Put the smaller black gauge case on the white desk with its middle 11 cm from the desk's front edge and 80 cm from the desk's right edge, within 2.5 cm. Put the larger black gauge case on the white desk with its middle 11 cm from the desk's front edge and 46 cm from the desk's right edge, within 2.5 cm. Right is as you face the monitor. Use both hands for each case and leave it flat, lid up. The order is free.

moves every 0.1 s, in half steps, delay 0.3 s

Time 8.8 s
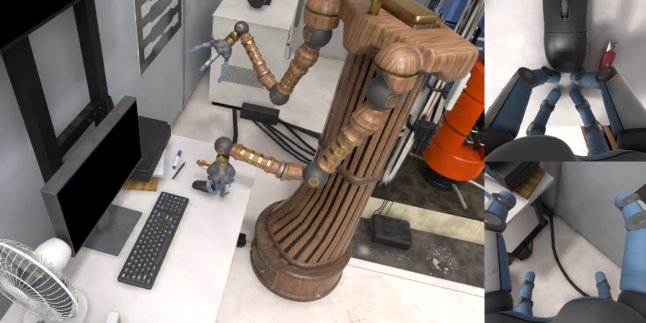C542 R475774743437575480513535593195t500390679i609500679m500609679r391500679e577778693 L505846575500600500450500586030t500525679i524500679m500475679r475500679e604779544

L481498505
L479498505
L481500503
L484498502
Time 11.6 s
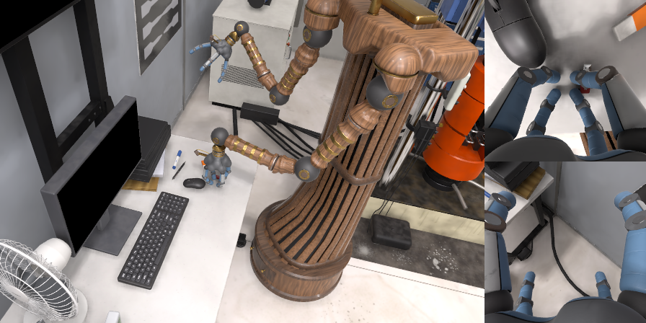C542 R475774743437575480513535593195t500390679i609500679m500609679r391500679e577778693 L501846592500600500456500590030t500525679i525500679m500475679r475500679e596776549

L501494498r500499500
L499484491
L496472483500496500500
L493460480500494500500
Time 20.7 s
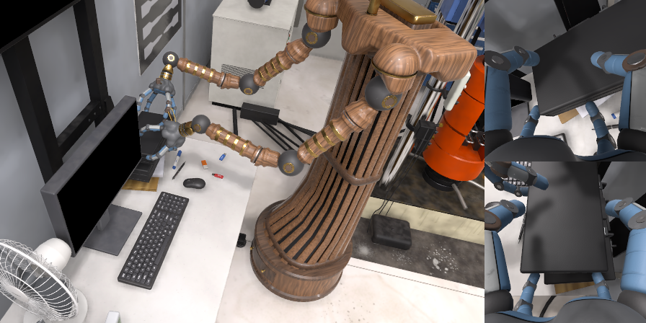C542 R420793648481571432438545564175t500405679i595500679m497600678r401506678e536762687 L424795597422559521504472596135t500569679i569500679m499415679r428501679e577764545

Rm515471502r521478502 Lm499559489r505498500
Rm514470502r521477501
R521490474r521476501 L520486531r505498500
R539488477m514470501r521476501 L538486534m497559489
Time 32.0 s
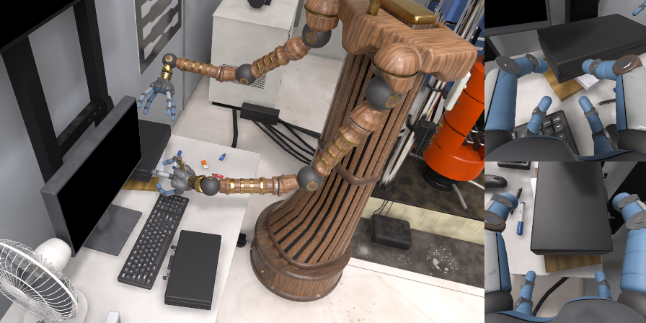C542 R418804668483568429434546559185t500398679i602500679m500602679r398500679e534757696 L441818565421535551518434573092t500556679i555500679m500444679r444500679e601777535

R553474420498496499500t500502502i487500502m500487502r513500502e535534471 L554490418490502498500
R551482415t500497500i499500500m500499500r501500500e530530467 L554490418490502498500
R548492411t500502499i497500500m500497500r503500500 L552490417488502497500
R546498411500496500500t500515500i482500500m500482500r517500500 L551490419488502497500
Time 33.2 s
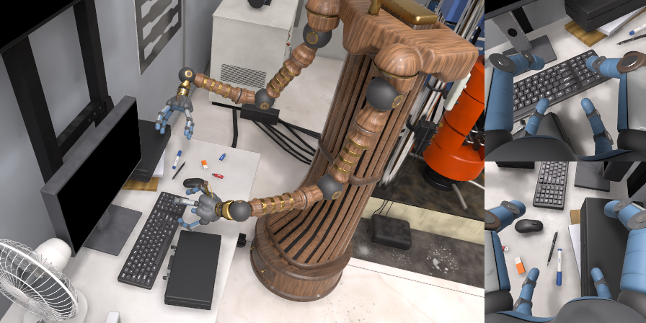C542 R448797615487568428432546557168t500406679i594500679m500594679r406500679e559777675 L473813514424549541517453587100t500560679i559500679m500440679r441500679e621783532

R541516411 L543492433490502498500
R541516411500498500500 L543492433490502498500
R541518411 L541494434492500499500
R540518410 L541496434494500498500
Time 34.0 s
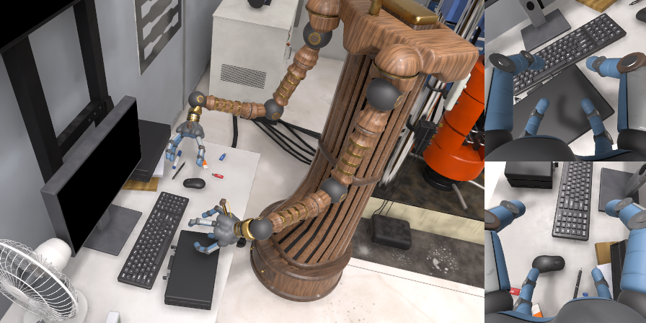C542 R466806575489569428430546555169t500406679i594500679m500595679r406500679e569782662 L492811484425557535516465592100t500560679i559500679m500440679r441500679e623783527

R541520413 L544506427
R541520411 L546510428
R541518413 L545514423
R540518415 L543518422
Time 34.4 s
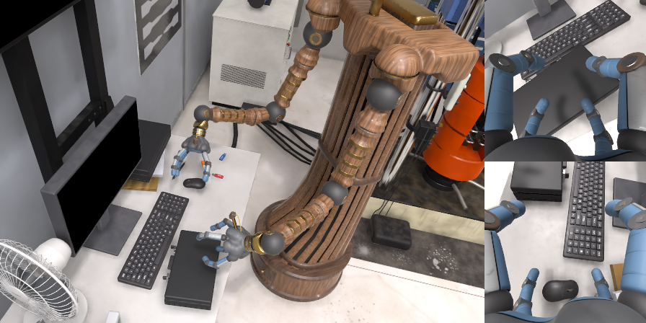C542 R474810556489569428430546555169t500406679i594500679m500595679r406500679e570782658 L502812468425557535516465592100t500560679i559500679m500440679r441500679e623781522

R539518417 L540522425e494484450
R536516420 L535524428
R534516425 L529526432
R532514431e472490485 L523526440
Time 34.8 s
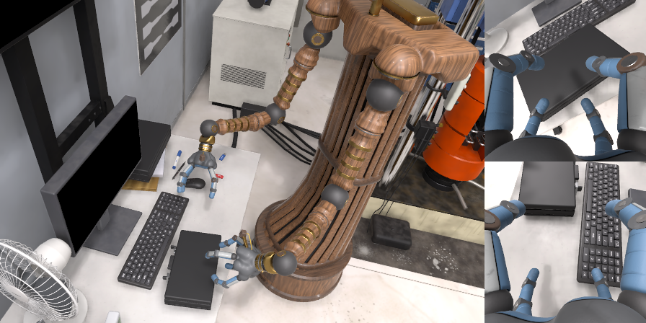C542 R483815536489569428430546555169t500406679i594500679m500595679r406500679e568782654 L511816451425557535516465592100t500560679i559500679m500440679r441500679e621779513

R526512439 L518526449
R522510449 L511524455
R521508457 L506522462
R519506462 L504520467
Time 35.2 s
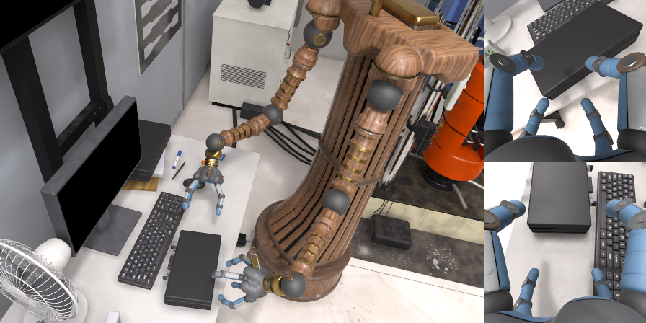C542 R490819519488569428430546555169t500406679i594500679m500595679r406500679e563780650 L517822437425556535517465592100t500560679i559500679m500440679r441500679e619774503

R515506467 L503516475
R511504477 L503512482
R506500490 L501506492
hold
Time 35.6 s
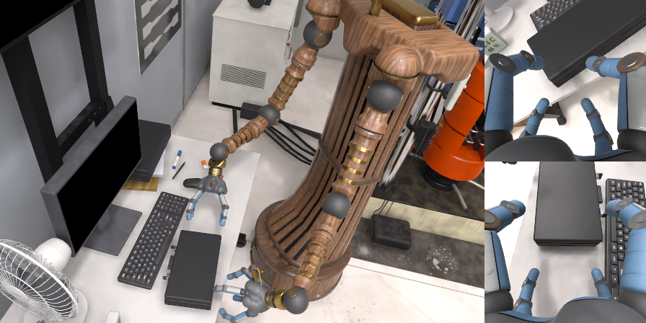C542 R494821509488569428430546555169t500406679i594500679m500595679r406500679e560779646 L518828428425557535517465592100t500560679i559500679m500440679r441500679e616770495

hold
hold
L501498503
hold
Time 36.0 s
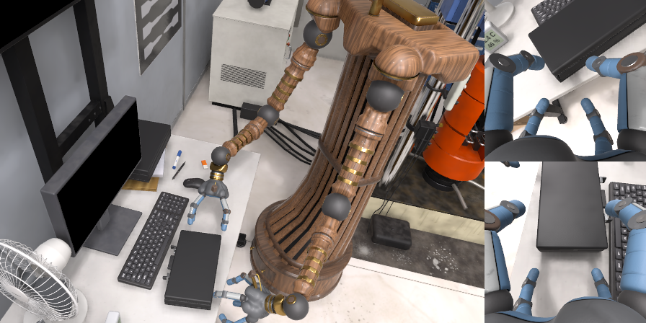C542 R495822506488568428430546555169t500406679i594500679m500595679r406500679e560778645 L518829426425557535516465592100t500560679i559500679m500440679r441500679e616769494

R500500504
R500500506 L500496504
hold
hold
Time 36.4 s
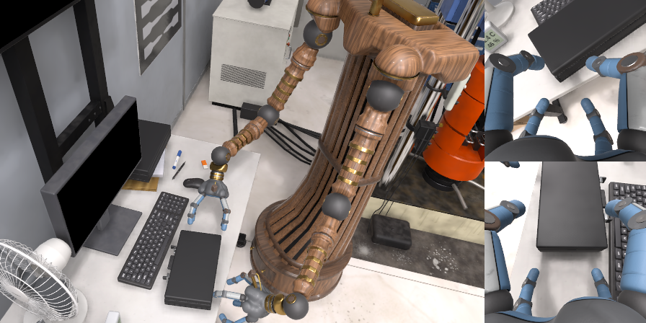C542 R495822506488568428430546555169t500406679i594500679m500595679r406500679e560778645 L518830426426557535516465592100t500560679i559500679m500440679r441500679e616769494

hold
R494508498 L483504506
R488520493 L466510510
R482526486 L452512518
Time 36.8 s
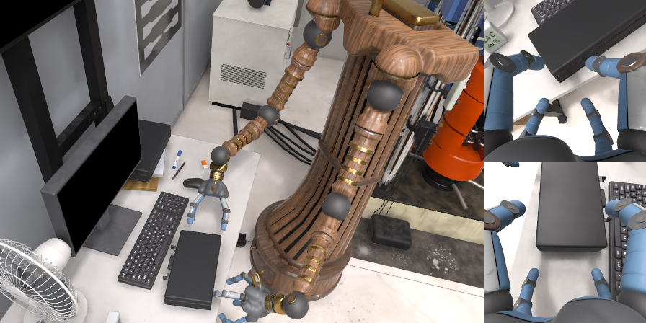C542 R495822507488568428430546555169t500406679i594500679m500595679r406500679e560778645 L518829426426557535516465592100t500560679i559500679m500440679r441500679e616769494

R478526480 L448514523
R481522477 L450510523
R487516478 L459506523
R494508478 L468504522
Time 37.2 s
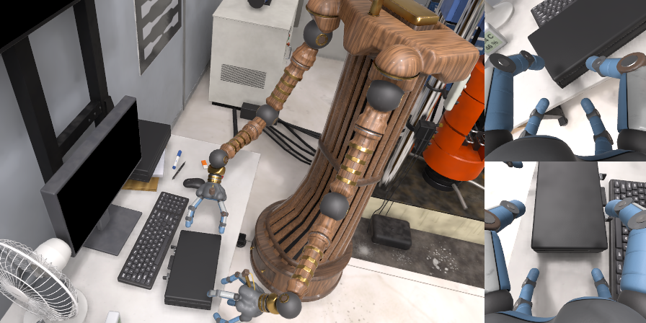C542 R492827504488568428430546555169t500406679i594500679m500595679r406500679e555776642 L510832429426557535516465592100t500560679i559500679m500440679r441500679e611767493

R495502479 L476502523
R499500480 L487498523
R501498481 L496496526
R505496483 L500496528
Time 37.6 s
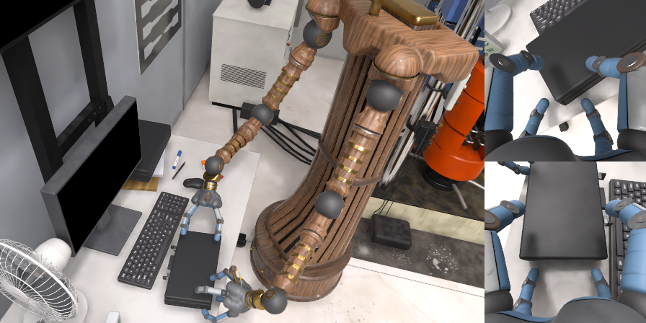C542 R489830498489568428430546555169t500406679i594500679m500595679r406500679e550773638 L501834433426557535516465592100t500560679i559500679m500440679r441500679e608767494

R504498484 L500496528
R504498480e481486484 L498498527
R505500476m502497501r502496501 L497500529m500508499
R504502480m503494501r504495501 L496502526m499513499
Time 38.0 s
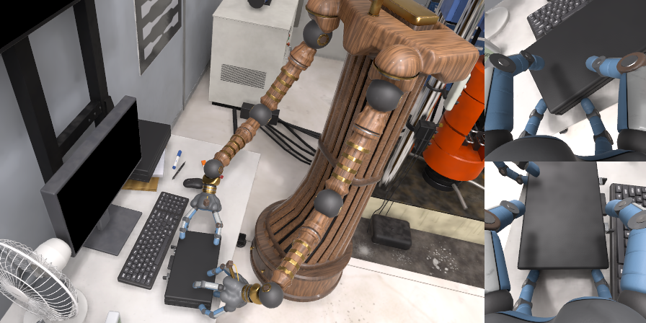C542 R489830494489569429430546555171t500406679i594500679m499597678r404502678e548771635 L500834438425557534516466593104t500560679i559500679m500436679r440499679e610770499

R505500483m504492502r505494502 L498504523m498520499
R506492485m505491502r506493502 L496496520m497526499
R507484488m506490503 L497486518m496530498
R511478487m507488503r508491503 L499480514504506500500m497534497
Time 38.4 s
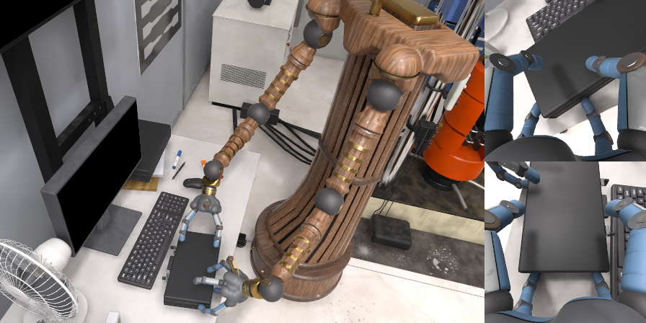C542 R488830492488571431431544557175t500405679i594500679m497600677r401505677e545769633 L500834440425558532514467593118t500560679i559500679m502422679r440500679e611772502

R516472487490502503500m508486503r510490503 L504478512504508500500m498539495
R523470485490506503500m509484503r511486503 L507478509502510501500m501542494
R528474483491508501500m510482504r513485503 L508482507501512503500m502546493r502501499
R531484482491508501500m511481504r515488503 L509492506504512501500m503549491r503500499
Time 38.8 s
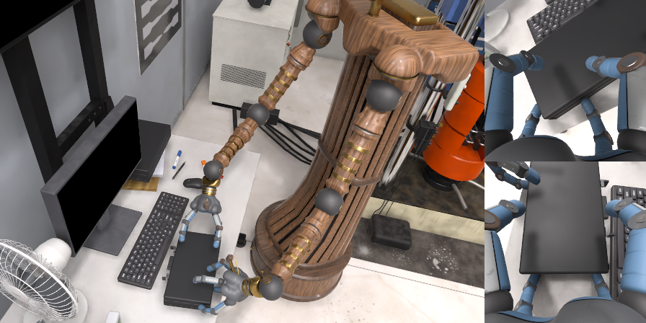C542 R489829491488571431431544557178t500405679i594500679m494603677r399507677e547770633 L499831440426558533515466593119t500560679i559500679m497421680r439499679e611772502

R527492481492508503500m511479504r516487503 L506502507504512501500m504552489
R520500482492506503500m512478503r517486503 L504510512m504553488r504499500
R513502484m513477503r517485503 L502512516501508503500m505555486r504499500
R510504485m514476503r518484503 L501514520m505556485
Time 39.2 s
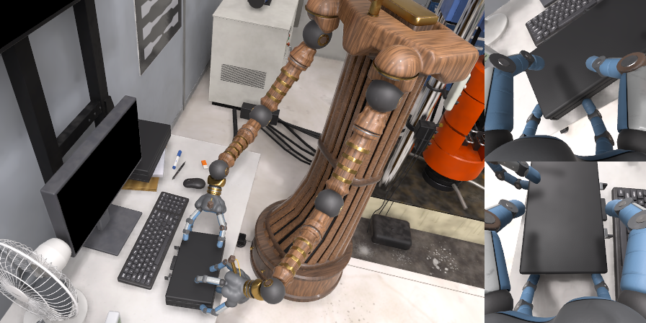C542 R494827490485571431434545560177t500405679i594500679m495602677r400507678e551772633 L502830438428558537520466592117t500560679i559500679m497423680r438501679e610769497

R508504484m512476503r518483503 L498512523m505556484r503498500
R507504483489500500500m511476503r518483502 L497508525
R505502481m509476503r517482502 L497506525
Rm508476503r517481502 Lr501499500
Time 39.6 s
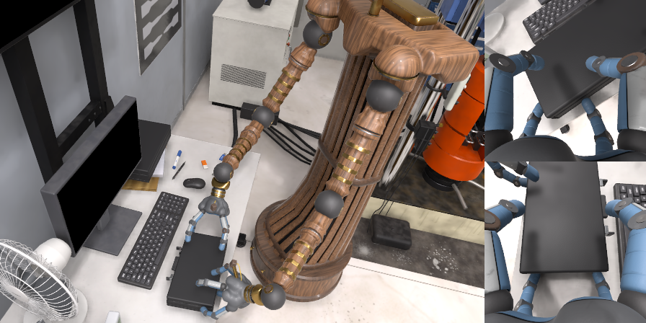C542 R495830490482572432435543562174t500405679i594500679m501599677r402506678e552773633 L502833436428558538522467592113t500560679i559500679m499427679r441501679e609768496

Rm506476503r516480502
Rr516480502 Lr499498500
Rm505477503r516480502 Lr498498500
R510496480r516480502 Lm500554485
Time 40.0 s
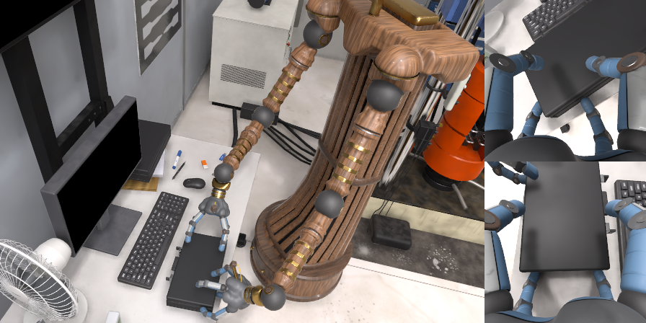C542 R495831491482573434435542563171t500406679i594500679m503596678r405503678e552772632 L502834436428558537521467592111t500560679i559500679m502429679r443500679e609768495

R510496487m504478503 L498500516
R509496495m504478503 L499500504m499553485r499501500
R510494502m503479503 L498498493
R510490508m502482503 L501496486504506500500
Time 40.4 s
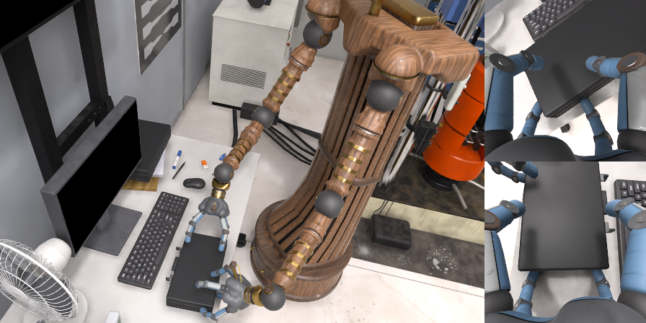C542 R495831491482573434434541563168t500406679i594500679m503593679r406500679e552773633 L502834435428558537521467592109t500560679i559500679m502431679r441499678e609767495

R509486514m501485502 L509490482
R508484523m500488501r513487500 L519486479m501532487
R510476530m500495500r511491500e514510525 L528480479m501524489r505497500
R507474537m498506499r508495500 L534476479m501512494
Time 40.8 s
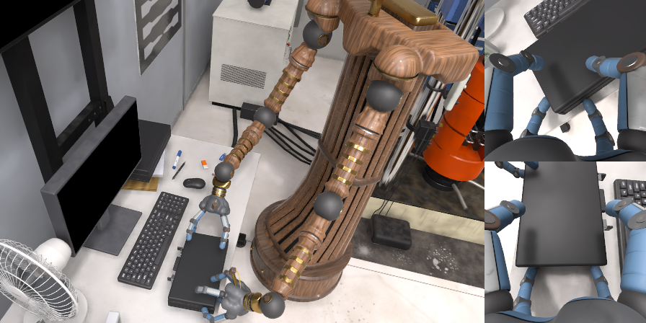C542 R496831494482570431434543561157t500406679i594500679m504583682r409490680e556775636 L503835430429558540523465591085t500560679i559500679m499455676r436502679e606762487

R494476547m497515498r502501500 L526472482m500501500r501500500
R484478556m497516498r491511500 L513464484m500486507
R473472569r488513499 L504456489m499471510
R468468582m499506499r489511499 L503454497m499471508
